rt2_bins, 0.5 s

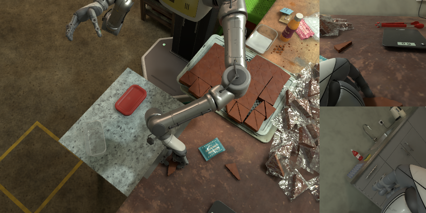R 585 -145 358, 75 63 -19, 64 -77 -6, 104, tips 9 -10 133, 25 112 135, 7 113 135, -11 113 131. L 743 425 85, 51 22 -83, 40 -92 0, 20, tips 16 -25 122, 17 -75 123, 7 -47 78, -11 -43 69. Camera 995 508 1219, -35 -23 -91, -59 80 2

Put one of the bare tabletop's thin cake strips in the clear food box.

0 128 128 128 128 128 128 0 128 128 128 128 128 128 128 128 128 128 128 128 128 128 138 128 128 128 218 128 126 128 128 130 128 128 128 126 128 127 126
